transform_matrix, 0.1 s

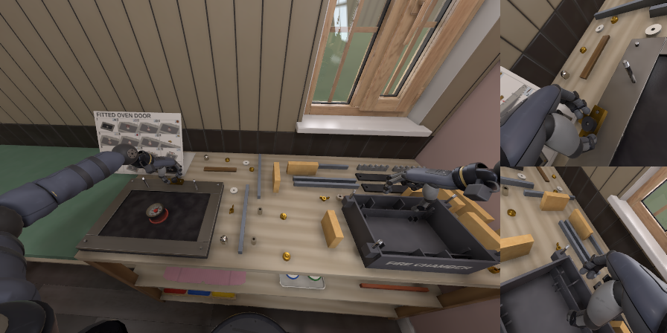R 508 -401 185, 0 0 -100, 82 57 0, 63, tips 15 8 124, 23 86 126, 6 86 125, -10 40 66, -21 39 60. L 596 427 60, 0 0 -100, -88 47 0, 34, tips 15 -22 124, 24 -71 126, 6 -71 125, -10 -41 66, -21 -39 60. Base. Head 8 42. Camera 133 12 599, 73 11 -67, 14 -99 0
right matrix: -0.574 0.819 -0.004 0.508 0.819 0.574 -0.002 -0.401 0.000 -0.005 -1.000 0.185; gripper: 0.063; thumb: 0.015 0.008 0.124; index: 0.023 0.086 0.126; middle: 0.006 0.086 0.125; ring: -0.010 0.040 0.066; little: -0.021 0.039 0.060
left matrix: -0.469 -0.883 0.003 0.596 -0.883 0.469 0.000 0.427 -0.001 -0.002 -1.000 0.060; gripper: 0.034; thumb: 0.015 -0.022 0.124; index: 0.024 -0.071 0.126; middle: 0.006 -0.071 0.125; ring: -0.010 -0.041 0.066; little: -0.021 -0.039 0.060
base: 0.000 0.000 0.000
head: 0.144 0.735

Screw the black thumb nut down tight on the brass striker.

right matrix: -0.574 0.819 -0.004 0.508 0.819 0.574 -0.002 -0.401 0.000 -0.004 -1.000 0.185; thumb: 0.015 0.007 0.124
left matrix: -0.471 -0.882 0.003 0.596 -0.882 0.471 -0.001 0.427 -0.001 -0.003 -1.000 0.060; gripper: 0.030; thumb: 0.015 -0.025 0.124; index: 0.024 -0.068 0.126; middle: 0.006 -0.068 0.125
